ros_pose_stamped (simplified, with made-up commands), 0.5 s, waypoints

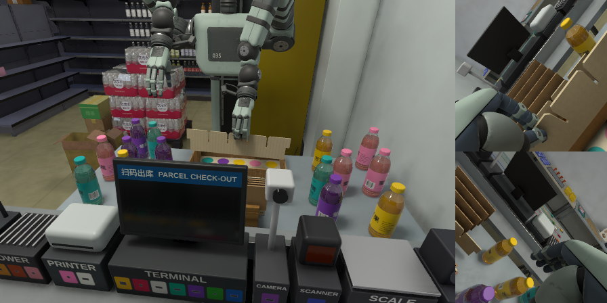R 472 -143 254, 0 0 -100, 100 0 0, 81, tips 13 -10 103, 18 89 104, 3 90 105, -11 90 102. L 479 78 118, 15 -4 -99, -98 8 -16, 0, tips 14 -36 103, 17 -45 105, 7 -45 104, -10 -45 101. Base. Camera 1199 130 468, -86 -10 -49, -12 99 0
right_pose: {position: {x: 0.4717, y: -0.1431, z: 0.2541}, orientation: {x: -0.707, y: -0.707, z: 0.000, w: 0.000}}
right_gripper: {position: 0.0806}
right_thumb: {thumb_x: 0.0125, thumb_y: -0.0103, thumb_z: 0.1033}
right_index: {index_x: 0.0178, index_y: 0.0890, index_z: 0.1043}
right_middle: {middle_x: 0.0033, middle_y: 0.0896, middle_z: 0.1053}
right_ring: {ring_x: -0.0106, ring_y: 0.0899, ring_z: 0.1022}
left_pose: {position: {x: 0.4792, y: 0.0781, z: 0.1176}, orientation: {x: -0.674, y: 0.735, z: -0.066, w: 0.044}}
left_gripper: {position: 0.0000}
left_thumb: {thumb_x: 0.0142, thumb_y: -0.0365, thumb_z: 0.1034}
left_index: {index_x: 0.0174, index_y: -0.0452, index_z: 0.1052}
left_middle: {middle_x: 0.0073, middle_y: -0.0451, middle_z: 0.1044}
left_ring: {ring_x: -0.0095, ring_y: -0.0452, ring_z: 0.1009}
base: {forward: 0.0000, left: 0.0000, turn_left: 0.000}

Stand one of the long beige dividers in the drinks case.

right_pose: {position: {x: 0.4723, y: -0.1432, z: 0.2537}, orientation: {x: -0.707, y: -0.707, z: 0.000, w: 0.000}}
left_pose: {position: {x: 0.4629, y: 0.0777, z: 0.1150}, orientation: {x: -0.669, y: 0.739, z: -0.065, w: 0.040}}
left_thumb: {thumb_x: 0.0188, thumb_y: -0.0718, thumb_z: 0.0777}
left_index: {index_x: 0.0152, index_y: -0.0198, index_z: 0.0904}
left_middle: {middle_x: 0.0044, middle_y: -0.0337, middle_z: 0.0984}
left_ring: {ring_x: -0.0095, ring_y: -0.0432, ring_z: 0.0999}
